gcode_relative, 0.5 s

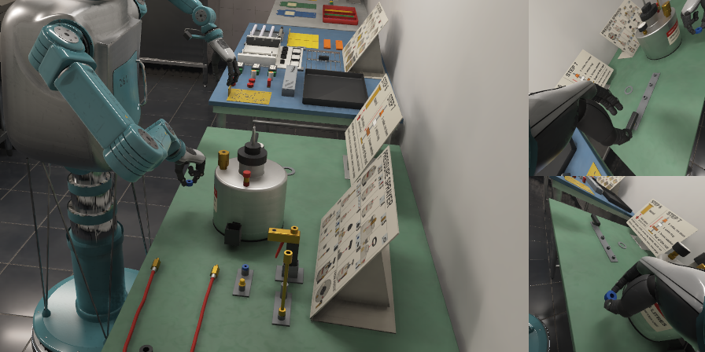R 309 -24 90, -7 16 -98, 77 64 5, 8, tips 15 30 124, 15 62 126, 7 44 66. L 332 419 248, 0 0 -100, -87 50 0, 40, tips 15 -19 124, 24 -74 125, 7 -75 125. Base. Camera 603 -1376 868, -5 88 -48, 99 9 6

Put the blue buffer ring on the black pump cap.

T1 G91 G1 X56.0 Y31.7 Z114.4 A0.0 B0.0 C0.0 S0.0
T1 M100 (index) 1.1 0.1 -0.2
T2 G91 G1 X0.0 Y0.0 Z0.0 A0.0 B0.0 C0.0 S40.1
